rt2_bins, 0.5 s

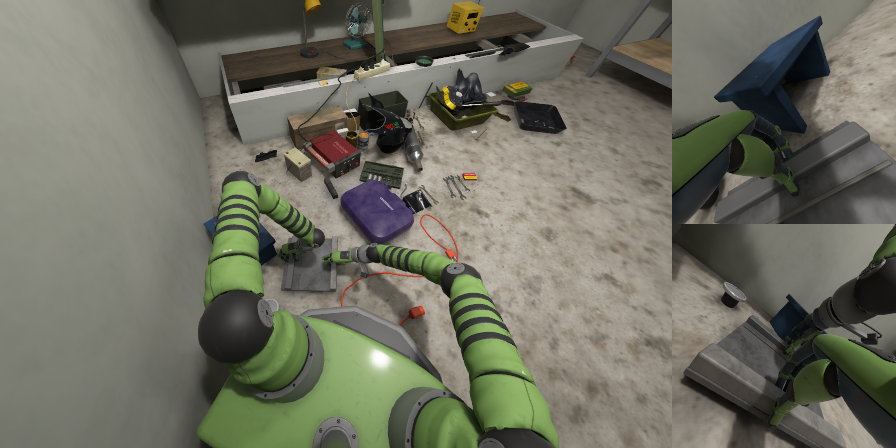R 502 262 58, 7 37 -93, -36 88 32, 27, tips 13 14 147, 22 55 143, 6 57 144. L 446 447 52, -2 6 -100, 39 -92 -6, 27, tips 16 -24 148, 26 -65 146, 8 -65 147. Camera 39 32 1129, 51 24 -82, 42 -91 0

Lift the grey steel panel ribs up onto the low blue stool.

0 129 127 135 128 128 128 229 128 128 128 128 128 128 128 128 128 129 126 135 128 128 128 229 128 128 128 128 128 128 128 128 128
